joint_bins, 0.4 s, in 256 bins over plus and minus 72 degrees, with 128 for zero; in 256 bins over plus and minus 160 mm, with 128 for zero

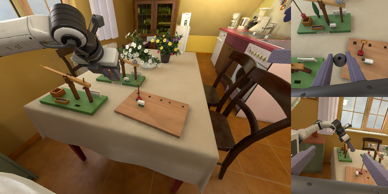R joints 48 35 2 113 -57 83 -21, 374 -113 355, -2 100 -7, 100 1 -1, 128. L joints 133 67 -110 125 -106 85 71, 500 339 206, 64 21 -74, 28 -96 -3, 34. Torso joints 194. Base. Camera 150 34 418, 73 32 -60, 40 -92 0

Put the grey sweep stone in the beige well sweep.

128 128 128 128 128 128 128 255 131 162 133 131 119 123 77 48 128 128 128 128
